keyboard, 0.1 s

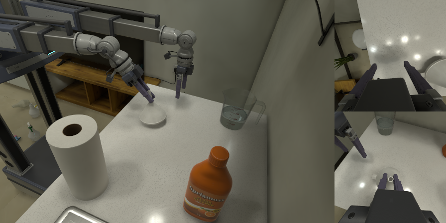R -35 454 640, 62 78 -9, -14 0 -99, 17. L 96 507 783, 0 100 0, -36 0 -93, 80. Camera 1479, 4 63 78, 100 -6 0

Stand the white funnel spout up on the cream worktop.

R> d2 f4 w1 j2 x3
